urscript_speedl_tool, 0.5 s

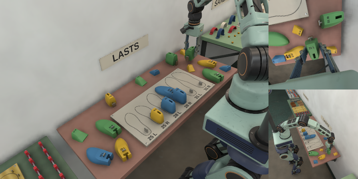R 292 654 1102, 0 100 1, -73 -1 68, 49. Base. Camera 724, -6 64 76, 100 10 0

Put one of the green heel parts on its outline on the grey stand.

speedl(in_tool([0.191, -0.113, -0.034, 0.00, 0.00, 1.23]), a=5)
rq_move(191)
set_base([0.000, 0.000, 0.000])
